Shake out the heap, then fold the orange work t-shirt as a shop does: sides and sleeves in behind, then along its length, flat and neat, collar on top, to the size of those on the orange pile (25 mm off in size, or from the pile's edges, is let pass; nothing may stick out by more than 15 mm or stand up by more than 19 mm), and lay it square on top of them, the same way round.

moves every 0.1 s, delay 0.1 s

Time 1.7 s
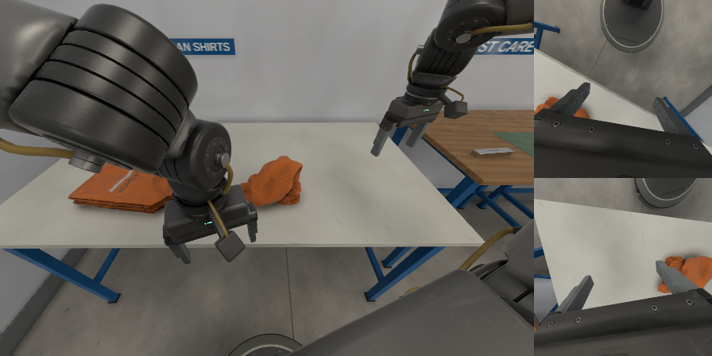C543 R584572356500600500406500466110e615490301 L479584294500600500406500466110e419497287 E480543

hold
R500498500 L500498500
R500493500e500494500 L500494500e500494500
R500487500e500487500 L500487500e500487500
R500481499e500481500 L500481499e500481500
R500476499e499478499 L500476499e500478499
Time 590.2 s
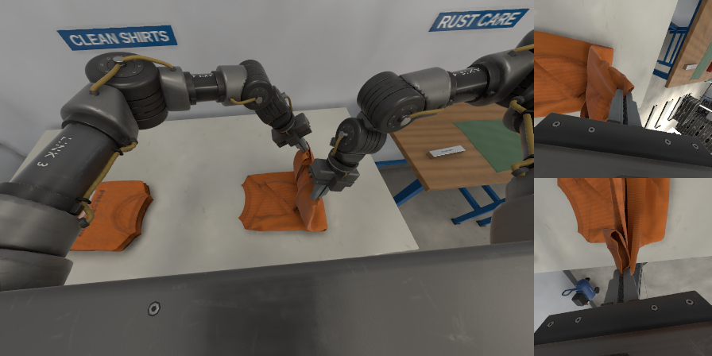C558 R538622311474595481596527507004e616539324 L536622358558582504582442506003e443551328 E495558

R528487501496499504500 L528487502500500494500
R529489501497499504500 L529489501501500494500
R530489502498499503500 L531489501501500494500
R531489501498500503500 L531489501501499494500
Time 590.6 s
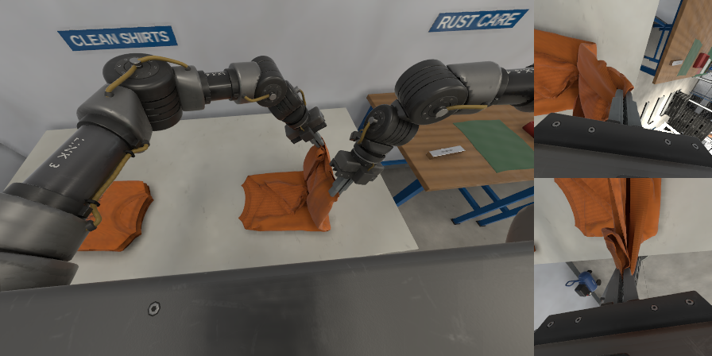C558 R550618312469592475594533507004e631539312 L548618359564577505577436505003e450552327 E495558

R528491501498500503500 L529491501501500494500
R524493500498499502500e520496478 L524493501501500495500
R518496500498499501500 L518495501500500496500
R512497501498500501500 L513497501
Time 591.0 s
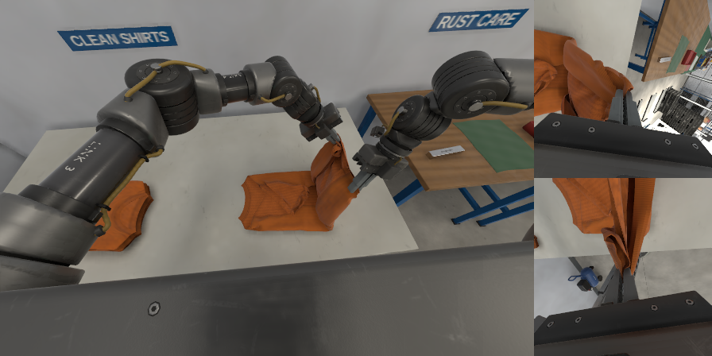C558 R561614312466590473593537507004e639538303 L560614359569572505572431504003e457553326 E495558

R506498501 L506498500
L502499500
hold
hold
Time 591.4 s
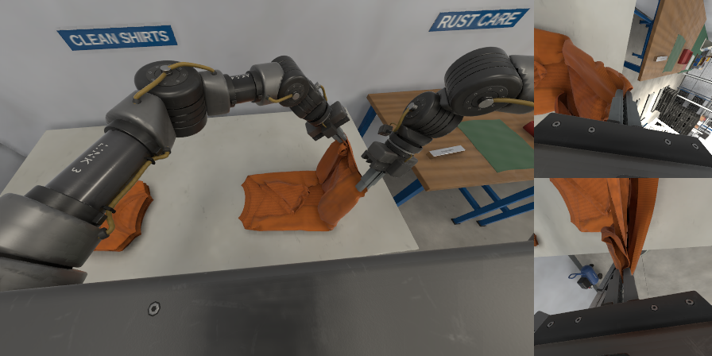C558 R564613313466590472593537506004e640538301 L562613360570571505571430505003e460553325 E495558

hold
hold
hold
R500500499
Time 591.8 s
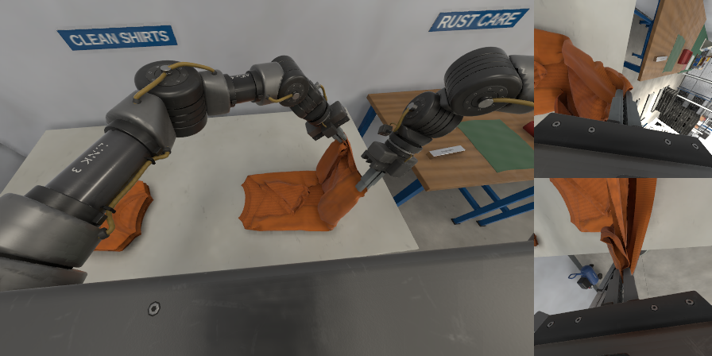C558 R564613313466590472593537506004e640538301 L562613360570571505571430505003e460553325 E495558

R499500499 L499500499
R495501499 L495501499
R490502500501500500500 L490502499500500501500
R484504500502500499500 L483504500500500502500
R479506499502500498500 L479506499500500503500
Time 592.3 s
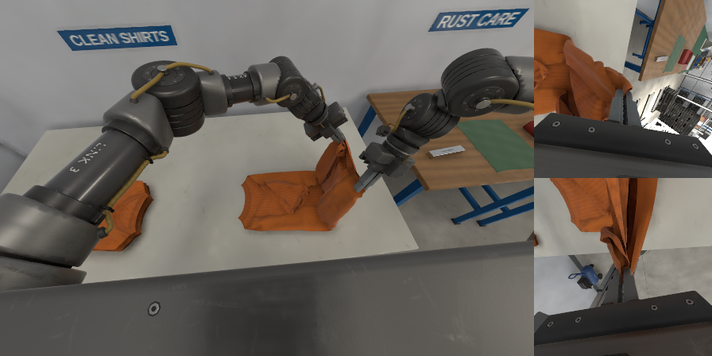C558 R561614313466590473593537506004e638538304 L560614359569572505572431505003e456553326 E495558

R475509499502500498500 L474508499499500504500
R472510499502500498500 L472510498499500504500
R472511498502501498500 L472511499499500505500
R473512498502501498500 L473513499500500505500
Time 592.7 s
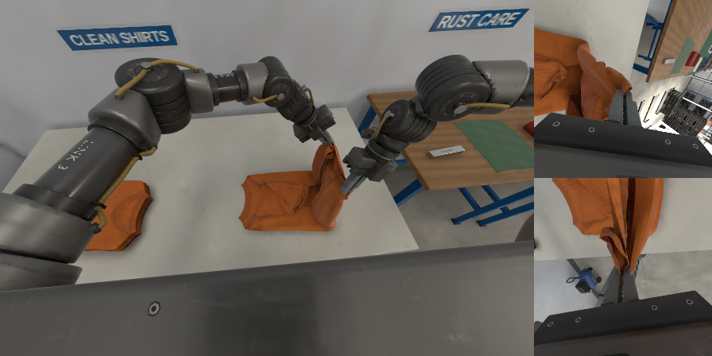C558 R551618312469592475594533507004e629539314 L549618359565576505575435506003e448553327 E495558

R474513499503501498500 L474513499500500505500
R475514499503501497500e468501524 L474514498500500505500
R475515499504501496500e464502524 L476515498499500504500
R475516499504501496500 L476516499499500504500e487501501
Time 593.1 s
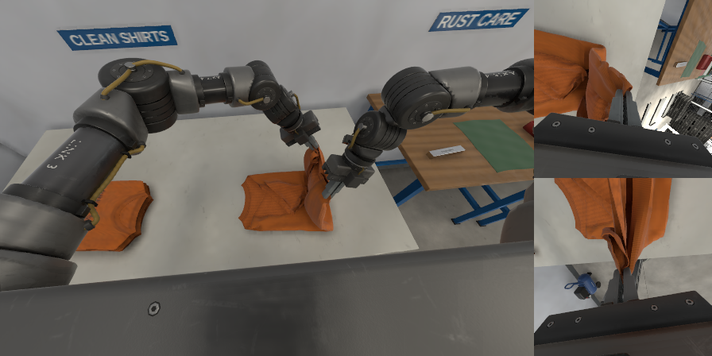C558 R540624312473594479595529507004e616541324 L539623358560580505580440506003e442554328 E495558

R476517499504501496500 L476518499499500505500
R477518499504501496500 L477518499500500505500
R478519499504501496500 L478520499500500505500
R477520499505501496500 L478520499500500505500
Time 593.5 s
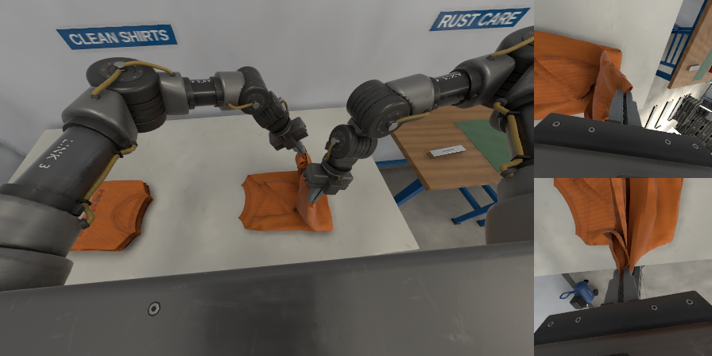C558 R531630311479596484597523507004e600544332 L529630358555584504583445506003e437555328 E495558

R477520499505501495500 L479520499500500506500
R478520499504501495500 L479521499499500505500
R479520499504500495500 L479520499499500505500
R480520498504500494500 L479521499500500504500
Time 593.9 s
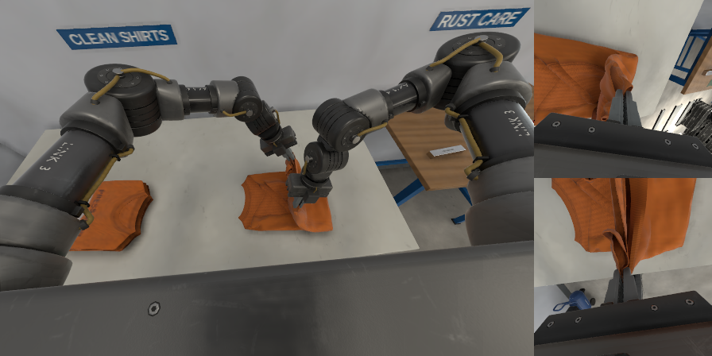C558 R522639311485598490599516507004e583549338 L521639358549587503587451507003e435557328 E495558

R480520498504500494500 L481520499500500504500
R480520499504500494500 L481521499500500504500
R481521499503500494500 L481521499500500504500
R481522499503500494500 L482522499500500503500
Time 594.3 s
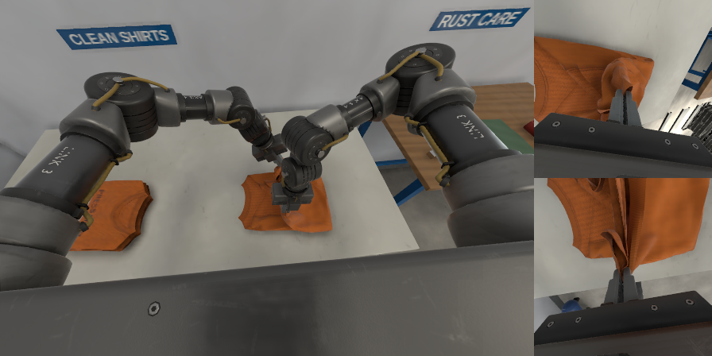C558 R513647310493600495599507508004e565555340 L513647357544590503590456507003e432561328 E495558

R483520499503501494500 L484520499500500503500
R485517499503501495500 L486517499500500503500
R490513499503500496500 L490513499500500503500
R494509500e481502496 L493509500
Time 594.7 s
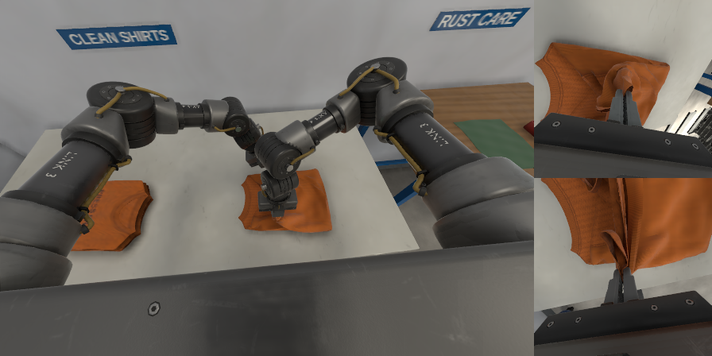C558 R507655310501600499600499507004e552560338 L506655357540592503591460506003e430564327 E495558

R497504500501500499500e490499498 L497504500
hold
hold
R500499500
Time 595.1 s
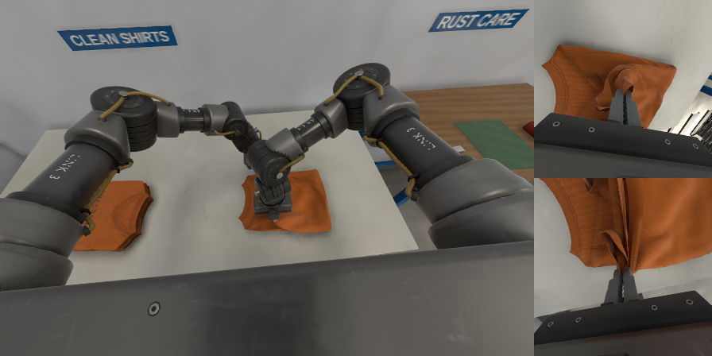C558 R505658310503600500600497507004e549561338 L505658357539592503592461507003e430566327 E495558

hold
L500500500
hold
R500500500500500499500 L499501500
R498502500 L498502500
R495504501501500498500 L495504501
R493507501501500497500 L493506501
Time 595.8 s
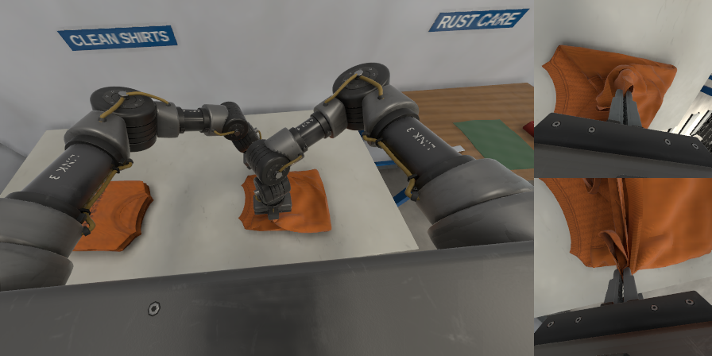C558 R505658310504600500600496507004e547561337 L504658357539592503592461507003e429566327 E495558

R492508501501500497500 L491508501500500501500
R490510502502500496500 L489510502
R490512503502500496500 L489512502
R490513502502500496500 L489512502500500501500
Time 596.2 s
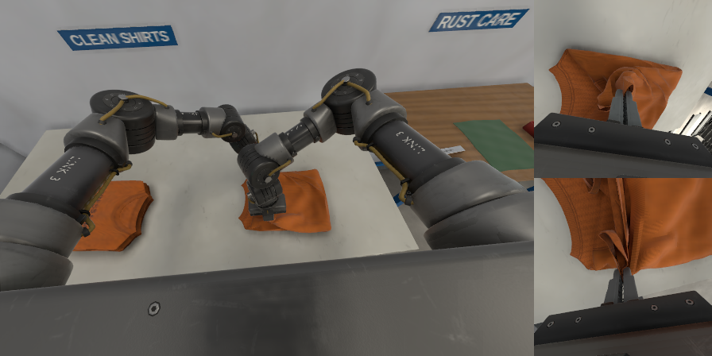C558 R501662311509600502599491507004e540564335 L500662358538592503592462507003e428568326 E495558

R490513501502500496500 L490512502
R490512501502500495500 L491512502500500501500
R491512501501500495500 L491514501
R492513501501500495500 L491514501
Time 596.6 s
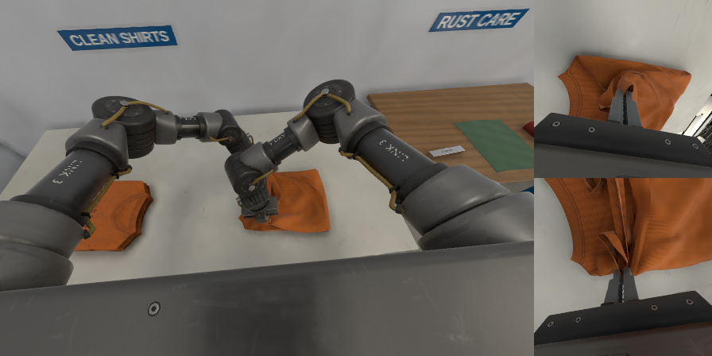C558 R497667312515599504599485507004e531568332 L497667359538593503592462506003e427571326 E495558

R492513501501500495500 L491513501
R493512501501500495500 L493512501
R495511501500500496500 L495510500
R496508500500500497500 L496508500
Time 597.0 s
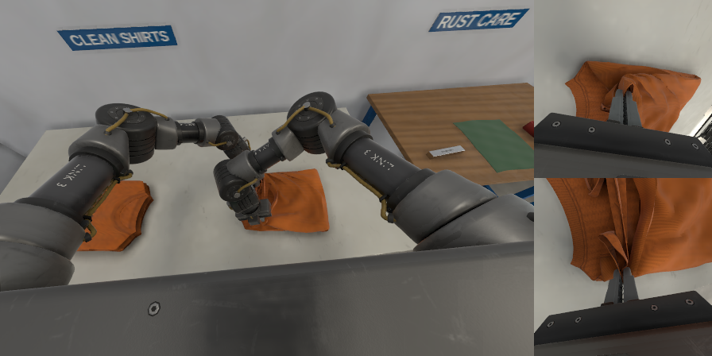C558 R494673312522597505597478507004e525572328 L494673359538593503592462507003e426575325 E495558

R498505500500500498500 L497505500
L499503500
hold
hold
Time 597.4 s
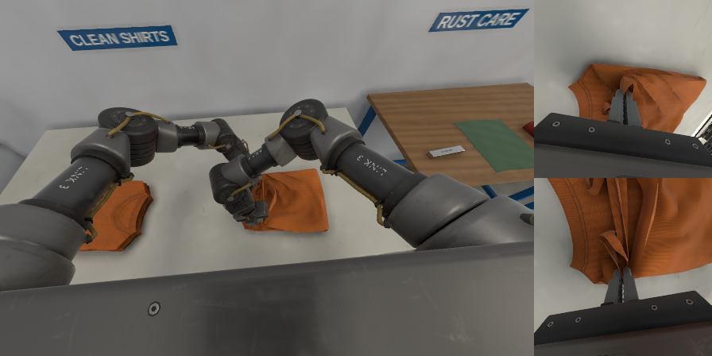C558 R493674312524597505597476507004e523573327 L492675359537593503592462506003e426576324 E495558

R500500500
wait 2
R500501500 L500501500
R500502500 L500502500
R500503500 L500503500
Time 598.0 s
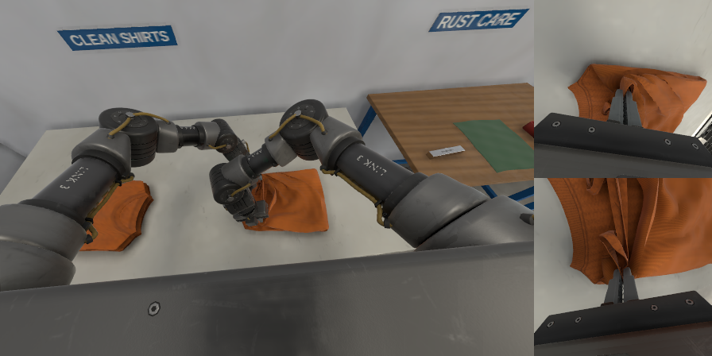C558 R493675312524597505597476507004e523573326 L493675359538593503592462506003e426576324 E495558

R500503500500500500510 L500503500500500500510
R499501500500500501504 L500501500500500500505
R498500499500500501511 L499500500500500500512
R497499499500500502500 L498499500
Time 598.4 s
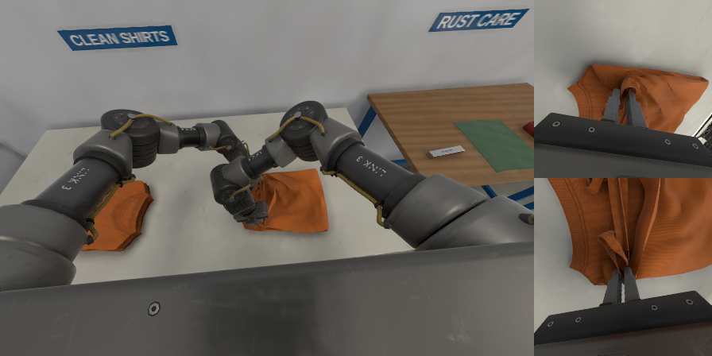C558 R493676312523597505597477507007e523574326 L493676359538593503592462506014e426576324 E495558

R497499499500500502517 L496498499500500500510
R496498500500500502500 L495497499
R496498500500500502509 L495497500500500500509
R495498500500500502500 L495498499
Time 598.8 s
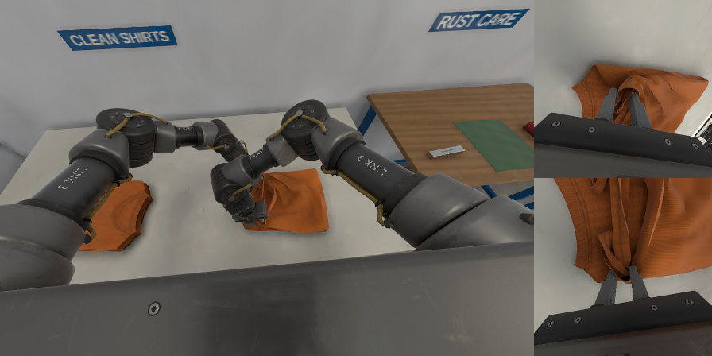C558 R491675312520598505598479507033e524573327 L491675359538593503592462506033e424576324 E495558

R495499499500500502507 L495498499500500500507
R494499499500500503500 L494498499
R493498499500500503500 L493498499e496494502
R491498499500500503500 L492498499e494494501
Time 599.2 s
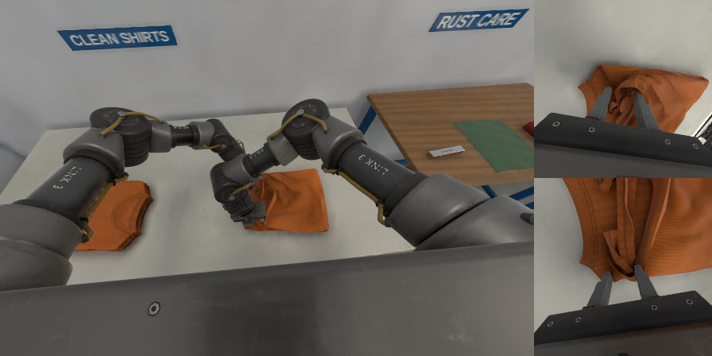C558 R489674312517598505598483507040e524573327 L488674359538593503592462506040e422574324 E495558

R489499498500500504500 L491498499
R489499498499500504500 L490498499
R489499499499500504500 L489498499
R490499499500500504500 L490498499
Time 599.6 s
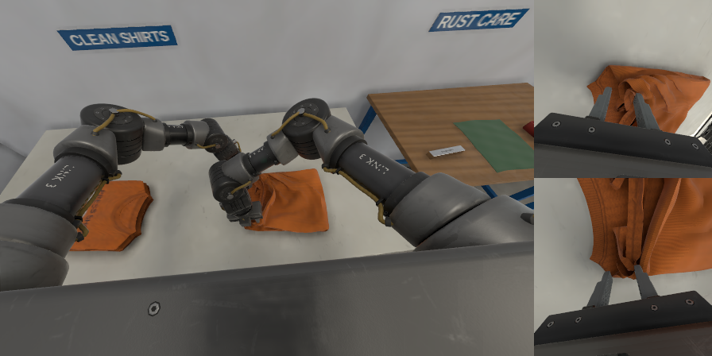C558 R485674311512599504599488507040e524573327 L484673358538593503592462506040e418573324 E495558

R492498499500500505500 L491497499499500501500
R495497499500500505500 L492496499499500502500
R497495500500500506500 L493495499500500504500
R498492500499500506500 L494492499500500506500
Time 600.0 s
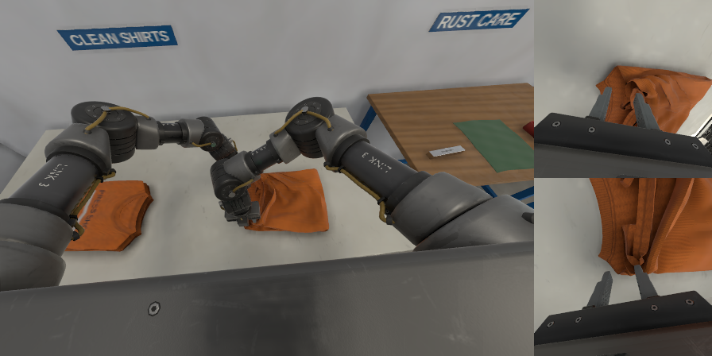C558 R482673311504600504600495507040e527573329 L481672358535594502593465507040e416571324 E495558

R499488500499500506500 L495489500500500507500
R499485499499500507500 L495487499499501507500
R499484499500500507500 L495485499499500506500
R499484500500500506500 L496485499499500506500
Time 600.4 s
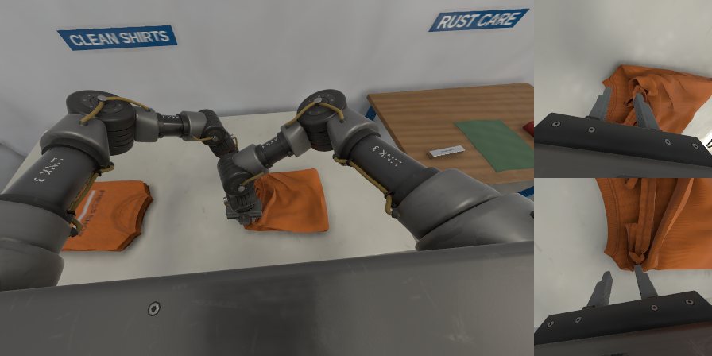C558 R481667311495600504600505507040e533570332 L478667358526596501596474507040e418565326 E495558

R498485500499500505500 L498486500500500505500
R499488500499500503500e506490504 L499490500500500504500
R499492500500500502500 L499493500
L500496500499500501500
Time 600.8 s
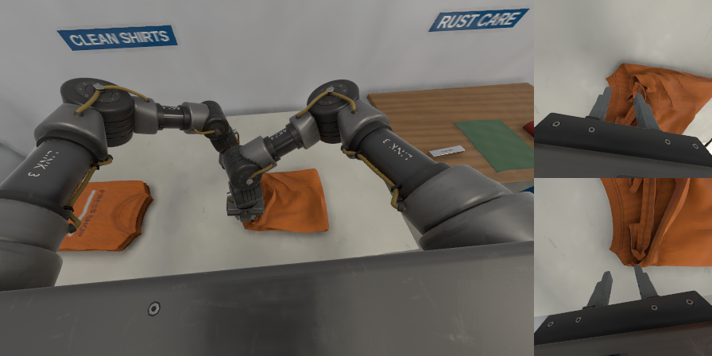C558 R481662311490599503599510507040e536566334 L478662358521598502598479507040e420561327 E495558

R500499500
L500500500
hold
hold
R502500497 L502500498500500501500
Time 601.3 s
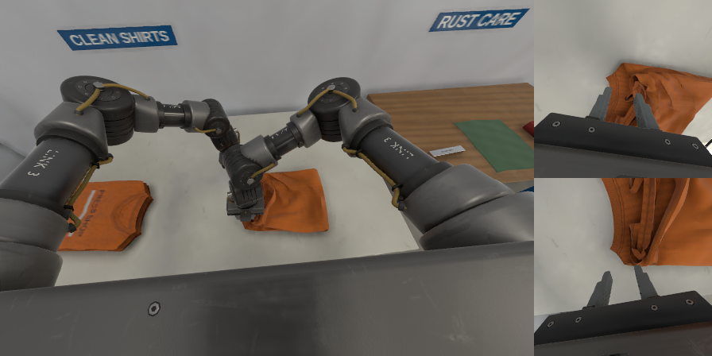C558 R481662311490599503599510507040e537566334 L478662358521598501598479507040e421561327 E495558

R504500494501500500500 L505500495500500502500
R506500491503500500500 L509501491500500503500
R508500489504500501500 L512501489500500504500
R509500487504500501500 L514502486500501505500
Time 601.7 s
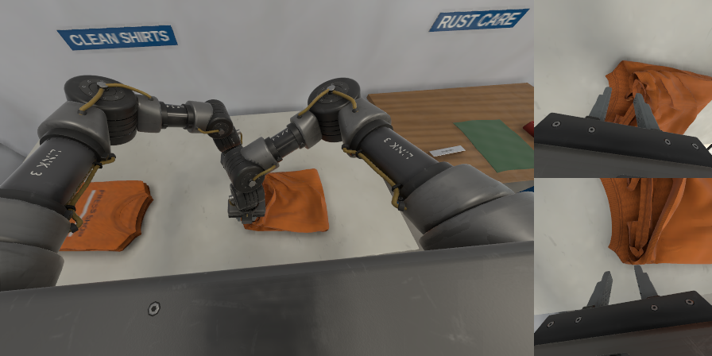C558 R483662308489599506599510507040e536566334 L480662355518598501598482507040e424561327 E495558

R510500486505501500500 L515503485500500505500
R510500487505501500500 L515505484500500506500
R508500488505501500500 L515506485500500506500
R508500490505500500500 L514506484500500506500
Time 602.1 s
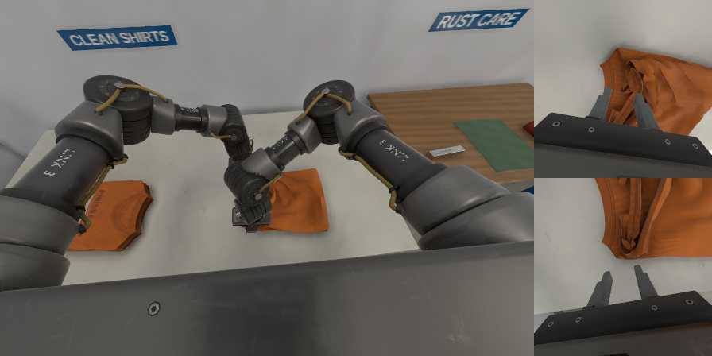C558 R487662303489599512599511507040e533567333 L486664349510600501599490507040e433562328 E495558

R507500491505500500500 L514507484500500506500
R507500492504501500500 L513508483500500506500
R506501493504501500500 L514509483500500506500
R505502494504500500500 L513510483500500506500
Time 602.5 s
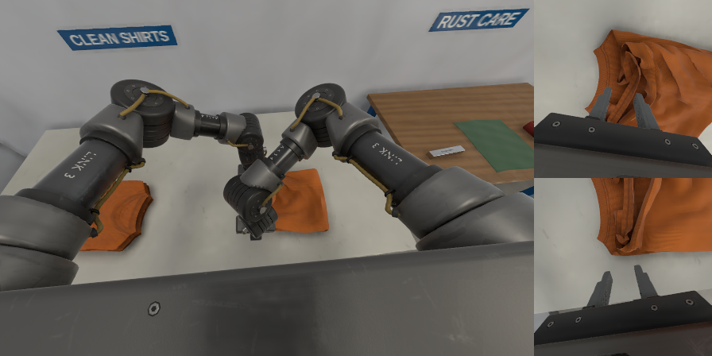C558 R490662300489598519599510506040e529568331 L492667343502600501600498507040e443564327 E495558

R504502495503500500500 L512512485499500506500
R504502497502500500500 L508515490500500505500
R503501499 L503517494500500504500e513518494
R502501500501500500500 L500518498e506518495
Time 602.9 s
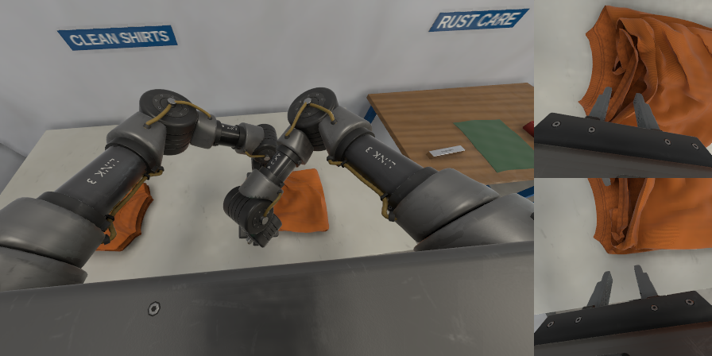C558 R491663298488597523599511507040e526569330 L496672338494600500600506507040e452570325 E495558

R501501500 L500517500e503516495
L500514500e502513496
L500510499e501511497
R501501500 L500505500e499507498
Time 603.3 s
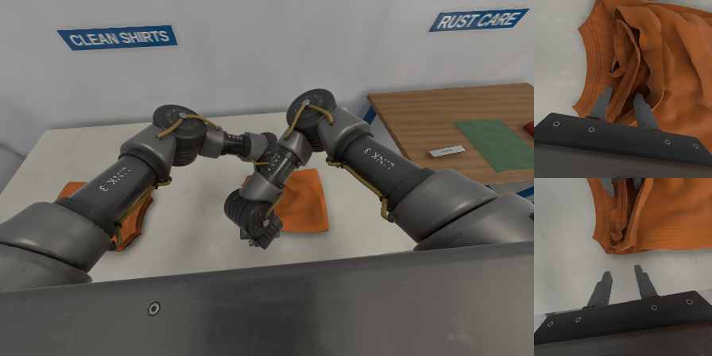C558 R492663298488597523599510507040e526569329 L496679337493600500600507507040e453575323 E495558

hold
hold
L500500500
L500500500500500500493
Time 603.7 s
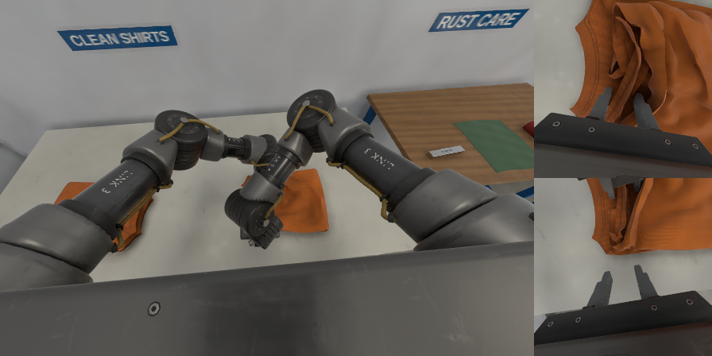C558 R492663298488597523599510507040e527569329 L496680337493600500600507507040e453576323 E495558

L499500500
L497500499500500500486
L496500499
L496499500500500500493
L496499500
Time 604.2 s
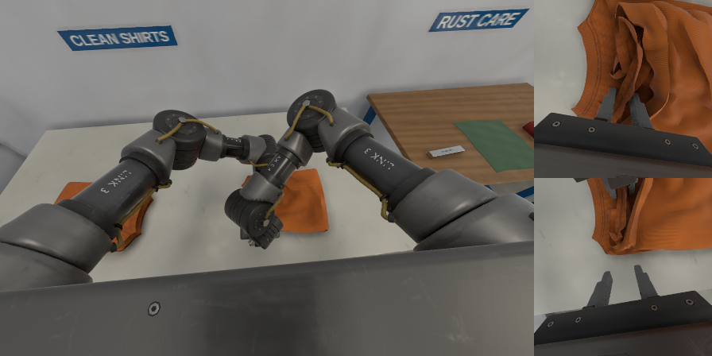C558 R492663298488597523599510507040e526569329 L495680337493600500600507507020e451576323 E495558

L496499500500500500494
L496500500
L496500500
hold
